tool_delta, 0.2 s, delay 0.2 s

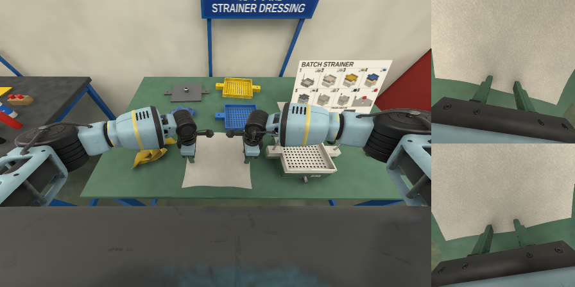R 136 555 328, 0 100 0, 1 0 100, 45. L -103 556 331, 0 100 1, 0 1 -100, 45. Base. Head 0 54. Camera 573, 0 81 58, 100 0 0

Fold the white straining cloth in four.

R501500505 L500500507 E500500
